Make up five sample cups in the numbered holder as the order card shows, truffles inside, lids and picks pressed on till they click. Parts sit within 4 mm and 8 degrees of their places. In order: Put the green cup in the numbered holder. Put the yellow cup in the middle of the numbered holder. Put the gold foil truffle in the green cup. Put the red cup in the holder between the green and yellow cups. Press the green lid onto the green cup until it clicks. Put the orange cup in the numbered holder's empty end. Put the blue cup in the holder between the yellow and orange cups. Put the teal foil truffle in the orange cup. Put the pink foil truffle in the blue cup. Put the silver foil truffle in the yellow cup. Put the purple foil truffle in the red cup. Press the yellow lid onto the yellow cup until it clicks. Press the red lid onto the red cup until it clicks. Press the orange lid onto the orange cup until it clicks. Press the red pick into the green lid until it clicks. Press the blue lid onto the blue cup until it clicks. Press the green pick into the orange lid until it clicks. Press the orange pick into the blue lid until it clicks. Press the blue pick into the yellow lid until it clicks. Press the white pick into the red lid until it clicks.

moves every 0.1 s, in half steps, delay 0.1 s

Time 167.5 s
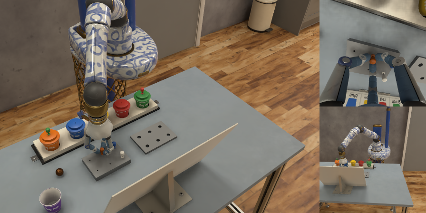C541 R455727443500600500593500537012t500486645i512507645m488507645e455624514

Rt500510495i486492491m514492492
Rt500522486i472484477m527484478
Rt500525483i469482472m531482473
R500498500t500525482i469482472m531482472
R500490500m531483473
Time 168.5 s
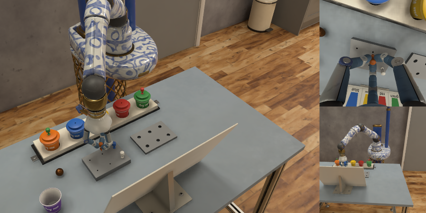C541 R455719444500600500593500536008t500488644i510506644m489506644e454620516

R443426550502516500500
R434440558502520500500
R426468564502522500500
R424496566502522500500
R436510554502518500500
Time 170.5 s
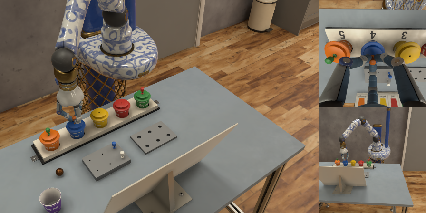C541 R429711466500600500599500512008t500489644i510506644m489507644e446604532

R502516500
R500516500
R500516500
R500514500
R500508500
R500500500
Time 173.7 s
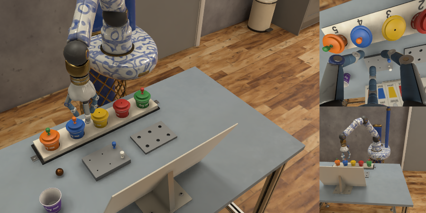C541 R443701460500600500599500484044t500470646i526515647m474515647e453603533

R563520474500540500500
R563532474500540500500
R563546474498538500500
R561556476498536500500
R551556479500532500500
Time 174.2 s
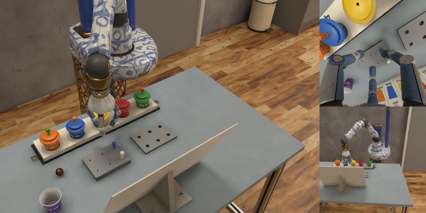C541 R459710453500600500587501450045t500470647i526515647m474515647e462609526

R536548485500524498500
R518528493498512498500
hold
hold
R500498500
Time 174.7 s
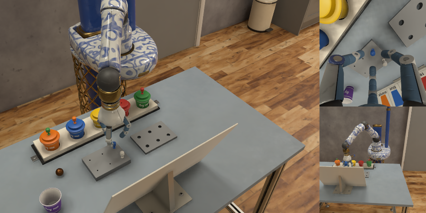C541 R466718450500600500579500438045t500470647i526515647m474515647e467615521

R500502500t500503500i498499500m502499500
R500518500t500508500i493496500m507496500
R500532502t500512500i490494500m510494500
R500536500t500512500i490494500m511494500
R500532502t500512500i489494500m511494500
R500522500t500504499i495497498m505497498
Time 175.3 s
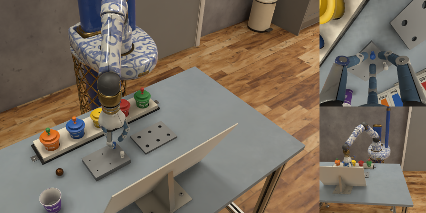C541 R466723450500600500579500438024t500481647i518510647m482510647e467617519

R500514500t500513493i482490490m517490490
Rt500501499i498499499m502499499
Rt500510496i489494494m512494494
Rt500519490i477487484m524487484
Rt500529481i466481471m534480470
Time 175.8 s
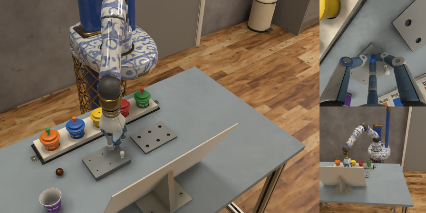C541 R466726450500600500579500438010t500488645i512507645m489506645e467619518

Rt500527482i467481472m533481472
Rt500526483i468482474m531482473
R500500500t500524484i470483476m530482475
R500492500t500524485i471483477m529483476
R500482502t500523485m529483477
R498462504500498500500i472484478
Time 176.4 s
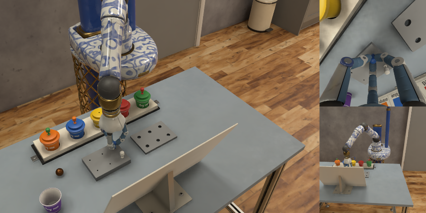C541 R466725450500600500579500438008t500489645i511506645m490506645e467618518

R496446508500494500500m528484478
R487434522500484500500
R479430535500472500500
R475438545502466500500t500522486i472484479
R473448547502464502500
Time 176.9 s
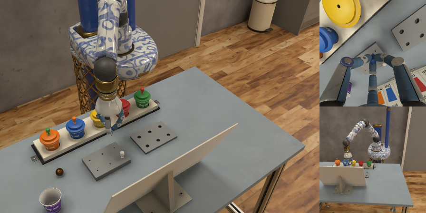C541 R463710456500600499587499451008t500489645i511506645m490506645e464609526

R473458547502464502500i473484479
R473468547502464500500m527484479
R473482547502464500500
R475496547500464500500
R475504547500464500500
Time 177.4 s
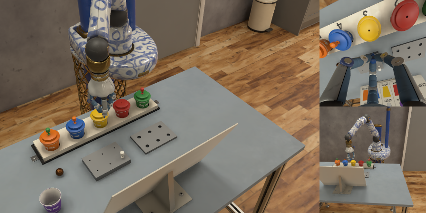C541 R456702469500600499598500482008t500489645i511506645m490506645e459599538

R473508547502464500500
R475512543502468500500
R479512537502472500500
R487506524502482500500
hold
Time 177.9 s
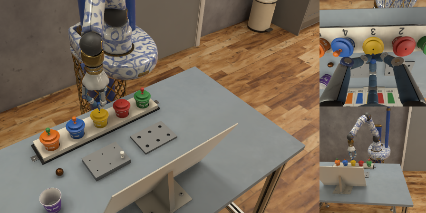C541 R449705480500600500599500511008t500489645i511506645m490506645e455594545

hold
hold
R500508502
R500514502
R500516502
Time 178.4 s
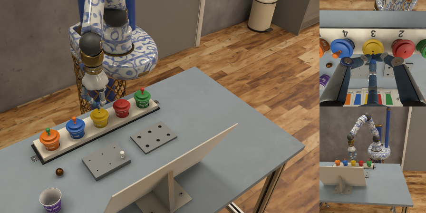C541 R449706481500600500599500512008t500489645i511506645m490506645e454594545

R500514500
R500514500
R500516500
R500516500
R500514500
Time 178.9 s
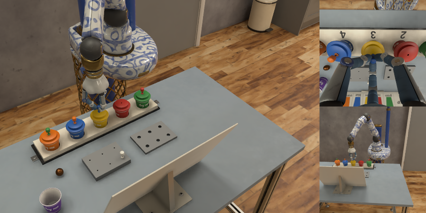C541 R449710481500600501599500512008t500489645i511506645m490506645e454595543

R500512500
R500516500
R500516500500500500500
R500516502
Rt500523486i471484478m529483477
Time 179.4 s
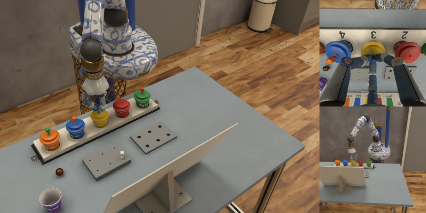C541 R449711481500600500599500512008t500489645i511506645m490506645e454596542

hold
R500508500t500523485i471483477m529483476
R500500500
R500496500
R500492500
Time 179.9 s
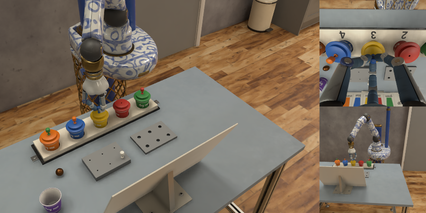C541 R449711481500600500599500512008t500489645i511506645m490506645e454596542

R500490500
hold
hold
R500498500
hold
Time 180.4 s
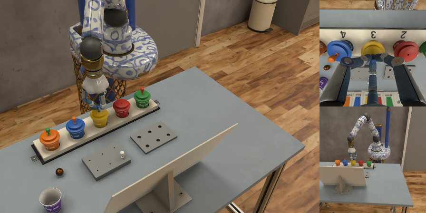C541 R449709481500600500599500512008t500489645i511506645m490506645e454595543

hold
R502504500t500518490i477487484m523487484
R502510500t500506497i492495496m508495496
Rt500499500i501500500m499500500
R500504500i501501500m499501500
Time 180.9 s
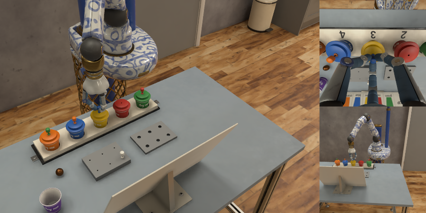C541 R449711481500600500599500512010t500488646i512506646m489506646e454596542

Rt500499499i501501499m499501499
Rt500498499i501501499m499501499
Rt500494500i505503500m495503500
Rt500492501i506504501m494504501
Rt500494501i505503501m495503501
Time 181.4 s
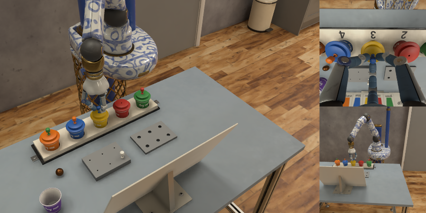C541 R449711481500600500599500512019t500483645i515509645m485509645e454596542

R500496500t500496501i503502501m496502501
R500476498t500492501i507504501m493504501
R504456492t500491501i508504501m492504501
R523452463t500493500
R542462429
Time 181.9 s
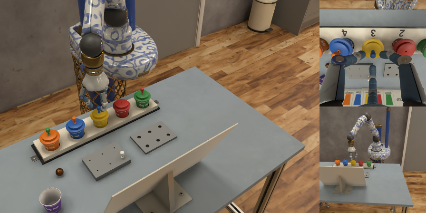C541 R450705479500600500599500512041t500471647i524514647m476514647e454594544

R555486411
R557506408
R555528409
R554546413
R552558417
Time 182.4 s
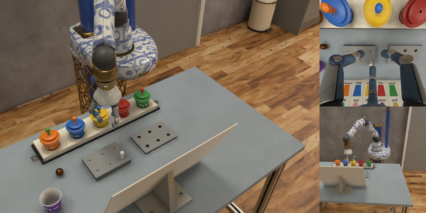C541 R464705456500600501599500512045t500470646i527515647m474515647e459604530

R548560423
R538552437
R527540453
R513522474
R504508492
